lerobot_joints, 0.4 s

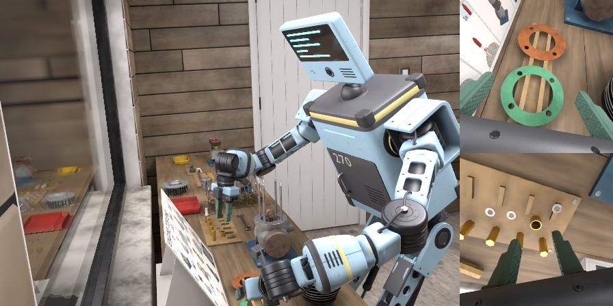R joints 63 42 -39 110 52 -99 23, 494 -257 85, 15 6 -99, -35 94 0, 42. L joints 84 41 -68 57 123 -78 81, 569 241 64, -12 -78 -61, -99 16 -2, 110. Torso joints 406. Base. Camera 960 1148 672, -33 -92 -23, -93 35 -6
{"right_j1.pos": 62.5, "right_j2.pos": 42.1, "right_j3.pos": -39.4, "right_j4.pos": 110.1, "right_j5.pos": 52.3, "right_j6.pos": -99.3, "right_j7.pos": 23.5, "right_grip.pos": 38, "left_j1.pos": 84.5, "left_j2.pos": 40.5, "left_j3.pos": -68.3, "left_j4.pos": 56.7, "left_j5.pos": 123.5, "left_j6.pos": -77.6, "left_j7.pos": 81.2, "left_grip.pos": 100, "t1.pos": 406.2, "forward.pos": 0.0, "left.pos": 0.0, "turn_left.pos": 0.0}

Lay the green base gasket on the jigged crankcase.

{"right_j1.pos": 62.5, "right_j2.pos": 42.1, "right_j3.pos": -39.4, "right_j4.pos": 110.1, "right_j5.pos": 52.4, "right_j6.pos": -99.3, "right_j7.pos": 23.4, "right_grip.pos": 38, "left_j1.pos": 82.2, "left_j2.pos": 37.6, "left_j3.pos": -68.4, "left_j4.pos": 54.3, "left_j5.pos": 122.3, "left_j6.pos": -75.9, "left_j7.pos": 79.2, "left_grip.pos": 100, "t1.pos": 406.0, "forward.pos": 0.0, "left.pos": 0.0, "turn_left.pos": 0.0}
